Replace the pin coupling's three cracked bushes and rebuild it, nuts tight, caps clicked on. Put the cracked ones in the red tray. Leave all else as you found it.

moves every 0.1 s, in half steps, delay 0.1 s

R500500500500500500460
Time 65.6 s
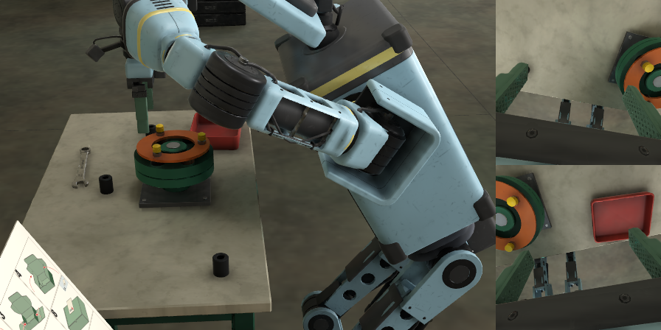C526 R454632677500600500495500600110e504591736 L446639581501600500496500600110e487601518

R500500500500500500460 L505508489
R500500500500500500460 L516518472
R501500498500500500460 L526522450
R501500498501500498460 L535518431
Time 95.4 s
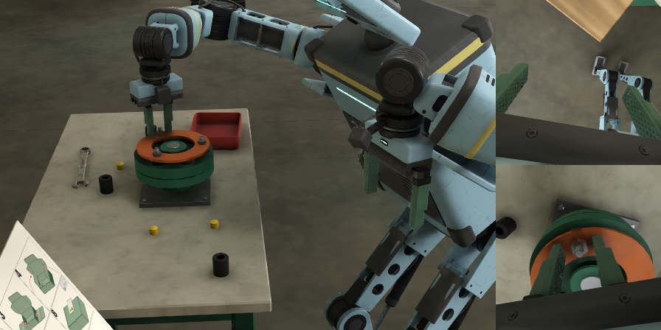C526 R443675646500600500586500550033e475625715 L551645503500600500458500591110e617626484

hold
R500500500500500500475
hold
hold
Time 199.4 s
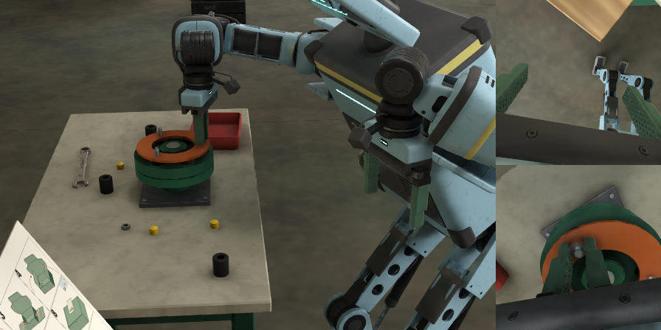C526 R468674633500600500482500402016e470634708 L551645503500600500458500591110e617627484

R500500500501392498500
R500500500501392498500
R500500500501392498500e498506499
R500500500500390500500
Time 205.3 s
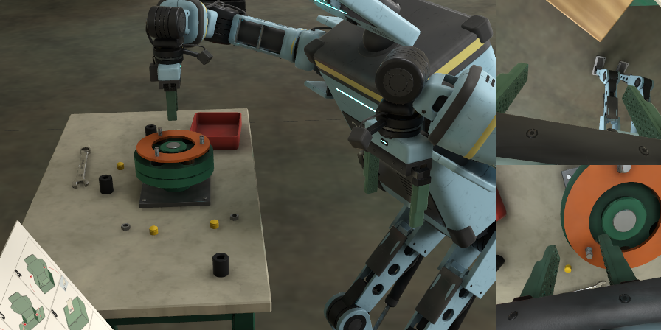C526 R451664648500600500504500400047e475629718 L551645503500600500458500591110e617626484

R500544500
R500550500
R500544500
R502536501
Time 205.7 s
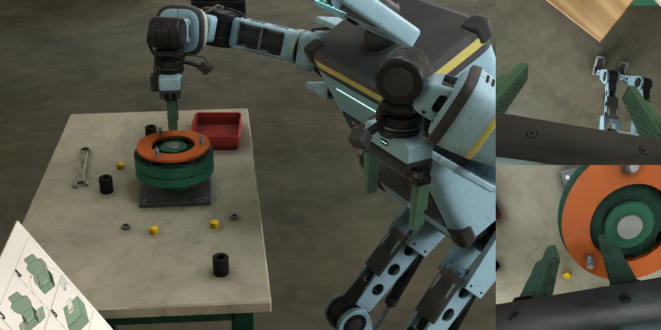C526 R451671648500600500505500400047e476632719 L551645503500600500458500591110e617626484

R500526500
R500512500
R500504500
R500502500500500500460
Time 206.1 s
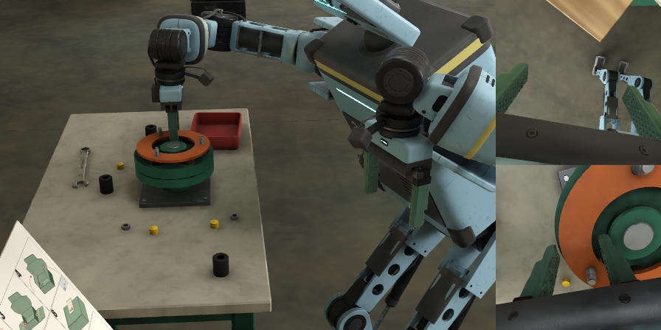C526 R451677648500600500505500400047e476635720 L551645503500600500458500591110e617626484

R500502500500500500460
R500500500500500500460
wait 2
R500500500500500500460
R501500498500500500490
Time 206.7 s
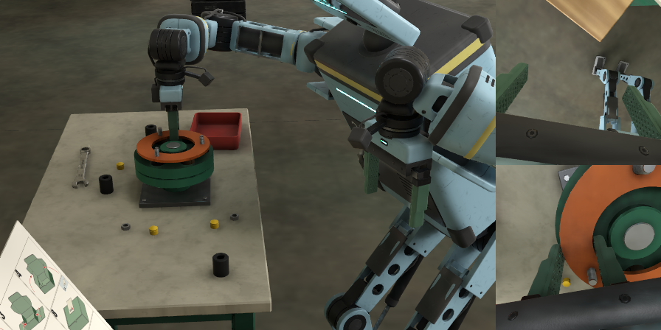C526 R451677649500600500504500400034e476635720 L551645503500600500458500591110e617626484

R501500498500500500490
R501500498500500500490
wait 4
R500488497
R500474497
R500462497e500480497
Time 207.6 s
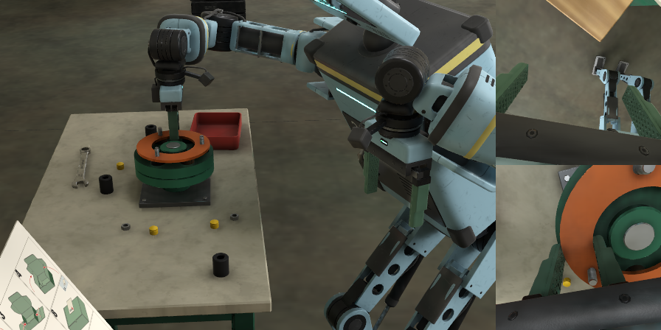C526 R451676649500600501504501400034e476635720 L551645503500600500458500591110e617626484

R498456496
R485444487497504500500
R470440471496510499500
R446456451496516499500
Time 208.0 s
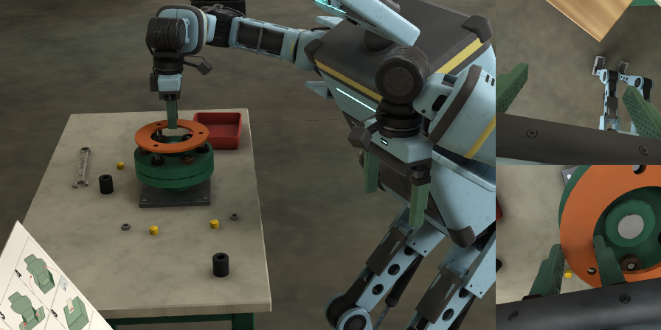C526 R450668648500600502504502400034e475631717 L551645503500600500458500591110e617626484

R430480437497518500500
R422500431499520502500e475488418
R422514431498520503500e478494415
R423526432496520502500e482504415
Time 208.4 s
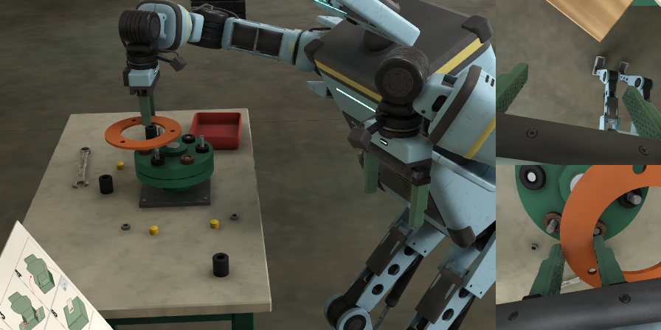C526 R436663636501600502491502400034e469627701 L551645503500600500458500591110e617626484

R426538434496520502500e486510413
R430548440496520502500
R437558444498520503500
R446572451498520503500
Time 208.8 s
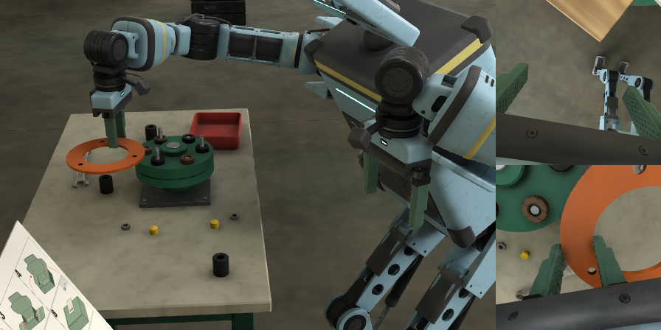C526 R420671622501600501475501403034e466629682 L551645503500600500458500591110e617626484

R455582460496518502500
R467588471496518502500
R477586481496518502500
R485574489498514503500
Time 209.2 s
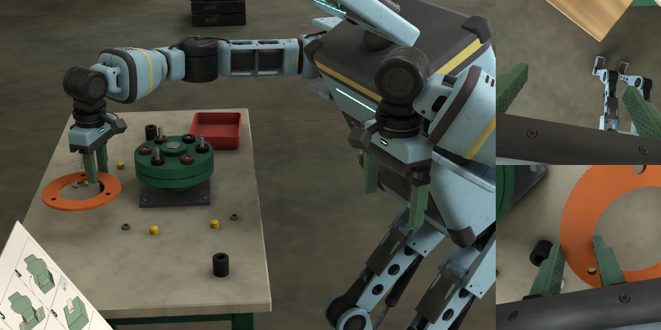C526 R410689614501600501461501408034e466638666 L551645502500600500458500591110e617626484

R494560495499510502500e504526488
R498542496e504516498
R498528499e502514504
R500512500496500502500e496508509
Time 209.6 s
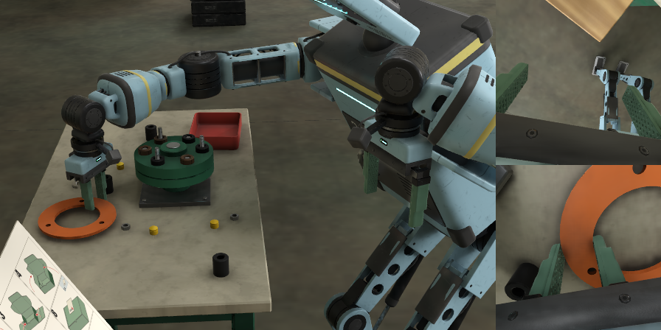C526 R409703612501600502454502411034e467644661 L551645503500600500458500591110e617626484

Re497502508
hold
hold
R500504500500500500513
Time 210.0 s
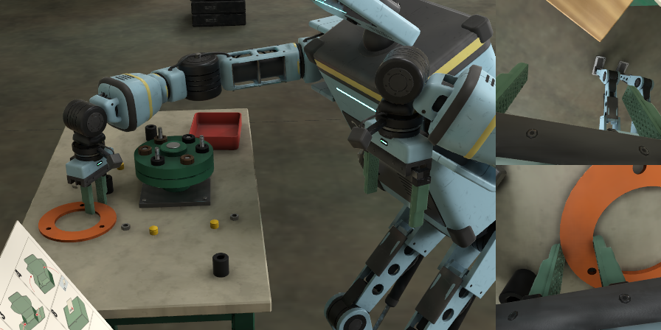C526 R409705612500600500454500411034e467645662 L551645503500600500458500591110e617626484

hold
hold
hold
hold
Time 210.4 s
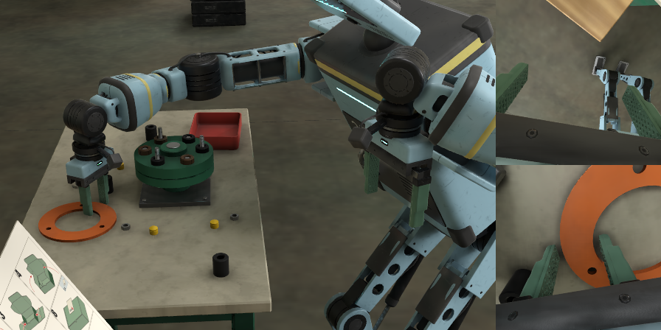C526 R408705612500600500454500411047e467645662 L551645503500600500458500591110e617626484

hold
R500476500
R503448500500500500497
R509422501
R521412505e494452525
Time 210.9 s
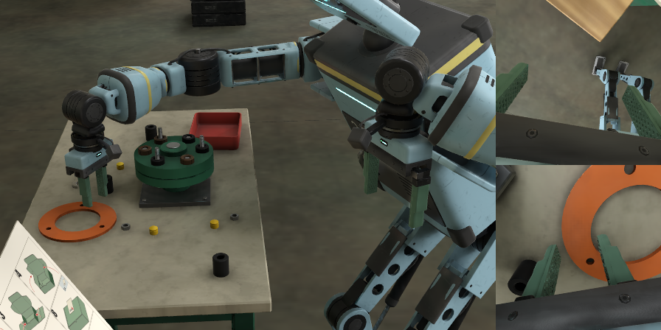C526 R409698612500600500454500411044e467643663 L551645502500600500458500591110e617626484

R536408504e495450541
R553414506e495458551
R569426510e496468556
R578430512e499468556
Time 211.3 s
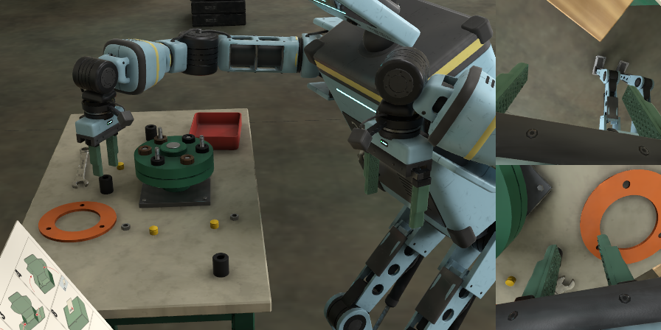C526 R418679613499600500454499411044e465634672 L551645502500600500458500591110e617626484

R588446512501500498500e503476557
R593454511e504480550
R598466512e504488545
R599472513e505490541
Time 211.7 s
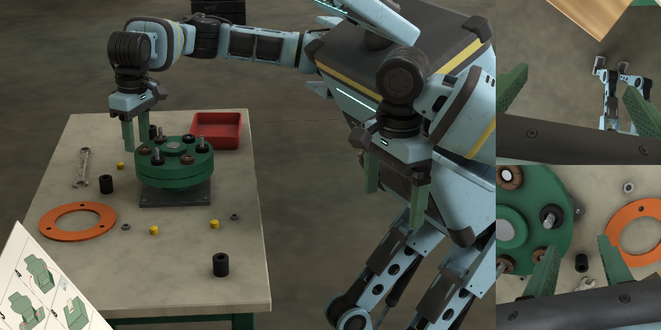C526 R437667615499600500454500411044e466628684 L551645503500600500458500591110e617626484

R592480512e505490534
R582490510
R567500506
R551508505
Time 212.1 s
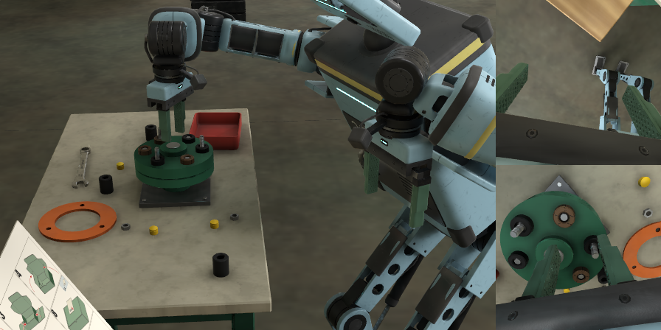C526 R456664618499600500454500411044e467626691 L551645503500600500458500591110e617626484

R526508504
hold
R501500498
hold
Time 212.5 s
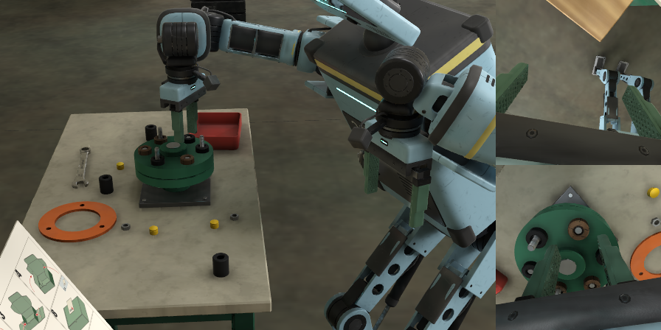C526 R460665618500600500454500411044e467627693 L551645503500600500458500591110e617626484

hold
hold
R499524502
R499548502
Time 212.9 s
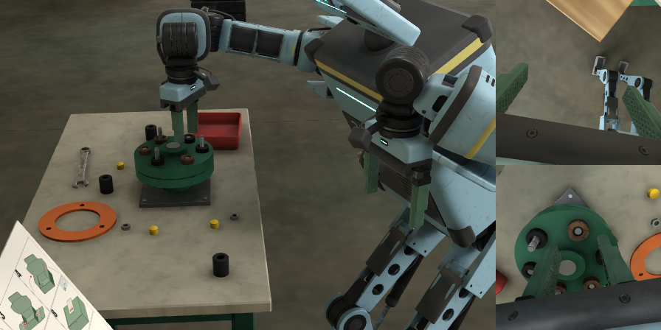C526 R461665618500600500454500411044e467627693 L551645503500600500458500591110e617626484

R499556502
R498552499
R500540500e499514504
R500528500e500504503
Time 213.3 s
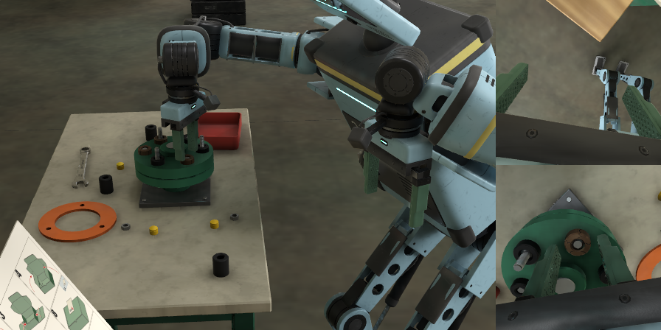C526 R460677618500600500454500411044e467632694 L551645503500600500458500591110e617626484

R500514500e500500503
Re500500500
hold
R500498500500500500479
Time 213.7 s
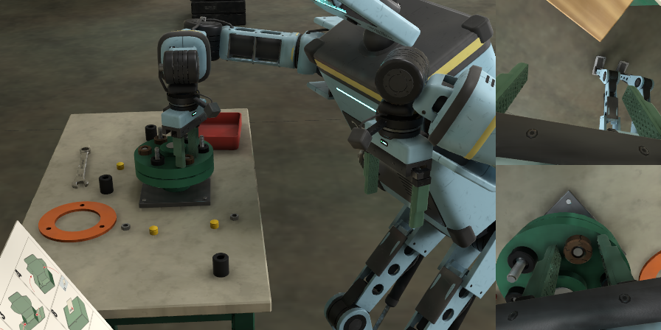C526 R460679618500600500454500411044e467633694 L551645503500600500458500591110e617626484

hold
hold
hold
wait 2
R498480499500500500490
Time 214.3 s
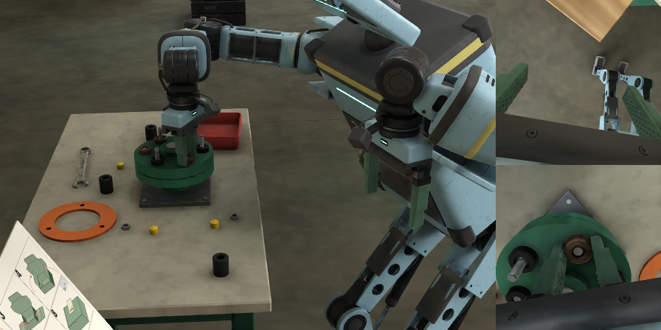C526 R461679618500600500454500411030e467633694 L551645503500600500458500591110e617626484

R500456500
R500434500
R500424507499504502500
R505432538500512500500
